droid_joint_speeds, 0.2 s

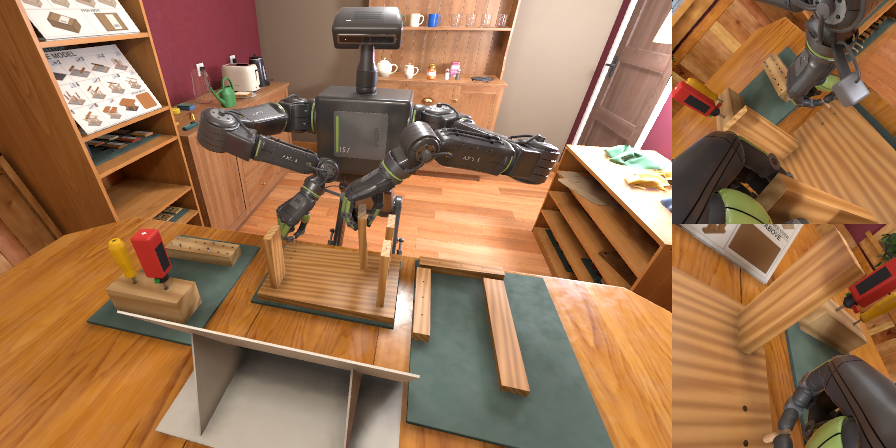R joints 99 22 -118 134 59 -107 139, 359 -141 843, 2 -21 -98, 87 -48 12, 0, tips 18 36 106, 19 53 108, 7 44 67, -10 42 59, -21 40 54. L joints 90 43 -76 107 106 -68 -28, 430 70 983, 8 0 -100, -1 100 0, 11, tips 20 -33 124, 24 -60 126, 4 -58 126, -12 -56 120, -28 -57 109. Torso joints 348. Base. Camera 1055 164 1397, -81 -20 -56, -24 97 0

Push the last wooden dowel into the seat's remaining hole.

[0.00, -0.14, -0.18, -0.06, -0.03, 0.12, 0.15, 1.00, 0.000, 0.000, 0.000, 0.000, 0.000, 0.000, 0.000, 0.000, 0.000, 0.000, 0.000, 0.000, 0.000, 0.000, 0.000, 0.01, 0.00, 0.01, 0.00, 0.01, -0.01, 0.00, 1.00, 0.000, 0.000, 0.000, 0.000, 0.000, 0.000, 0.000, 0.000, 0.000, 0.000, 0.000, 0.000, 0.000, 0.000, 0.000, -0.007, 0.000, 0.000, 0.00]
